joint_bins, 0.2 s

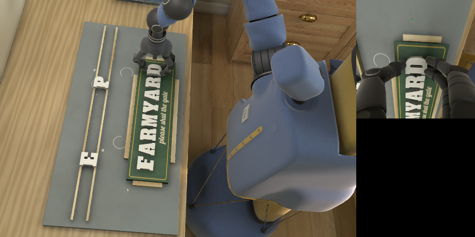R joints 148 45 -124 138 -68 35 -2, 494 -226 55, -2 0 -100, -100 0 2, 44, tips 0 -34 177, 15 33 178, -15 32 178. Torso joints 359. Base. Camera 525 627 1268, -10 -47 -88, -99 -5 13

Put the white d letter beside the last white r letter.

127 128 128 128 128 127 128 50 128 127 128 128 130 128 128 130 128 128 128 128 128
